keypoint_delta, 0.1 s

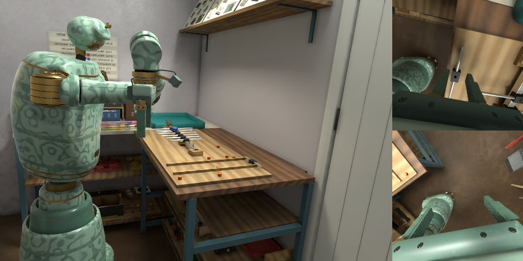R -133 169 723, 0 100 0, 5 0 -100, 110. L -312 363 1644, 0 100 0, 94 0 34, 36. Base. Camera 440, 1 23 97, 100 -6 0

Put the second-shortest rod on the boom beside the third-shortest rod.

R500500500 L504508489499501499499501499 B500500500
